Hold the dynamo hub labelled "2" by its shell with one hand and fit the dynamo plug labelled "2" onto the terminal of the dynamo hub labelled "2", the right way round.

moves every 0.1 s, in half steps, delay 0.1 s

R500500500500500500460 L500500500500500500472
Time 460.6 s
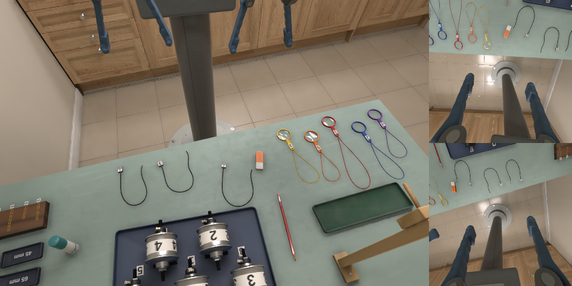C556 R452587373500600500401500486124e371541380 L523600387500600500401500486124e599552415

R509512494500502500460 L493510474497498504500
R524532483500504500460 L481526433492498507500
R538552473500506500500 L471542394490496510500
R545562469500508500500 L467550373487496512500
R548566467500508500460 L465552366483494513500
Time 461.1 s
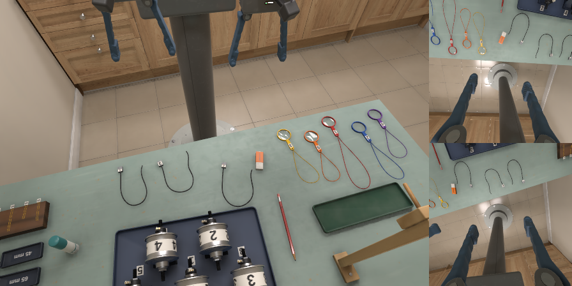C556 R456592370500600500401500488098e374543378 L520604376496600497401496484097e597554412

R548566467500508500460 L465554364483494515500
R548566465498508500460 L464554362483496515500
R548566465498508498500 L464554362483496515500e461556461
R550566466498508498500 L464554362481496514500
R550566468498508498500 L463554364481494514500
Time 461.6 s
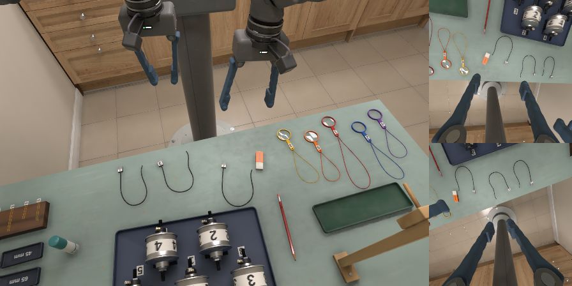C556 R465605363500600501400500494031e383550373 L512614349487598488403485482096e590563404

R548566467498508500500 L463554364483494515500
R548566467498510500500e546546483 L464552362483494515500
R548566465498510500500 L464552362483494515500
R548568465500508500500 L464552362481494514500
R550566466498508498500 L465554364481494514500
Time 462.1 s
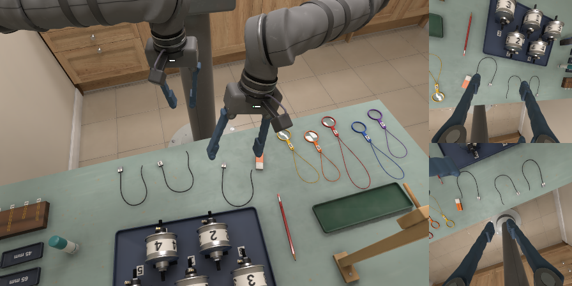C556 R475618356499600500400499500031e392558369 L505625322478595477406474480096e579573396

R550566468498508498500 L465556366481494514500e423554466
R548566467498508498500 L469562377485496513500e421554469
R548566467498508500500 L472572392486496509500e419554475
R538554473498506500500 L479586414
R524532483 L483598433
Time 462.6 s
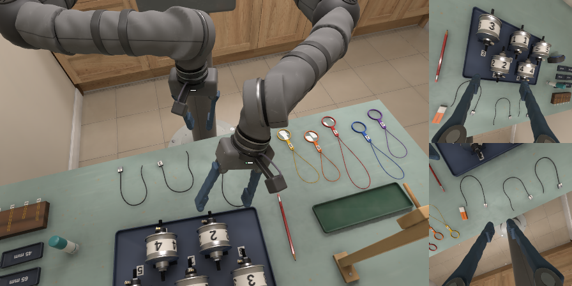C556 R485632350500600501400500506031e402567367 L498637297471590468409464481096e563583389

L489584455
R505504497 L493554474
L496526489
hold
hold
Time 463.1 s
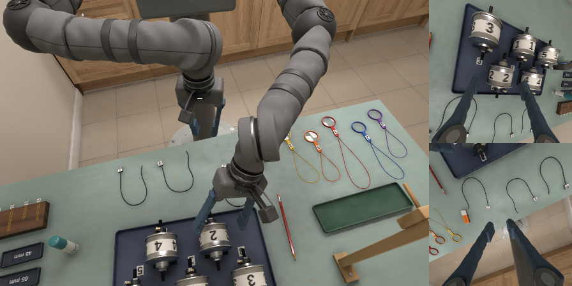C556 R487635348500600500400500507031e406569367 L496650290471589466409463481096e553589387

hold
L498504500
L491524494500502502500
L484546488500504502500
L477564483
L478568479
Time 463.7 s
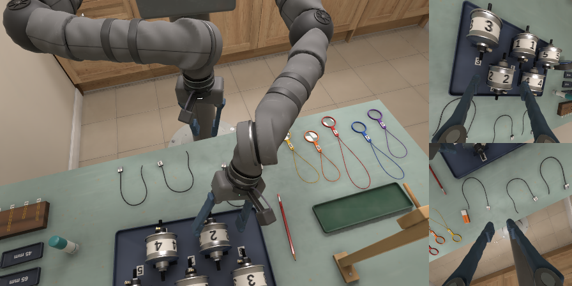C556 R487635348500600500400500507031e406569367 L495652289470589466409463481096e551591386

L481554482
L486538487
L493522492
hold
hold
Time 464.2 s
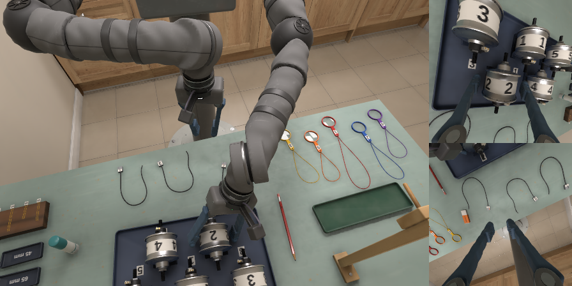C556 R487635348500600500400500507031e406569367 L491663286469589466409462482096e540594386

hold
L500500500500500500460
L500500500500500500460
L500500500500500500460
L500500500500500500460
L498498500500500500460
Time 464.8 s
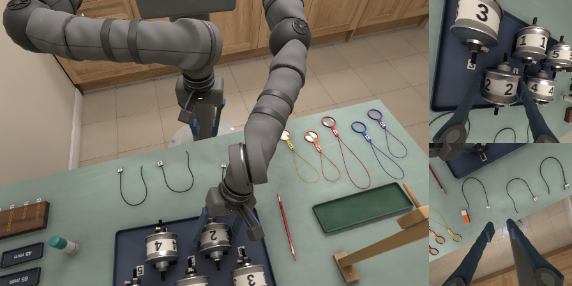C556 R487635348500600500400500507031e406569367 L491664286470589466409462482082e540594386

L496504499500500500460
L498502500500500500490
L498502500500500502490
L498502500500500502490
hold
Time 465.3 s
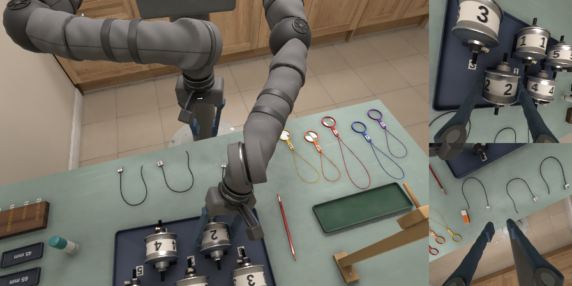C556 R487635348500600500400500507031e406569367 L492663286471589466409463483066e540594385

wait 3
R517530487502504500500
R536560475502508500500
R550586466500510500500
R553594464498510500500e564562507
R545596469498508500500
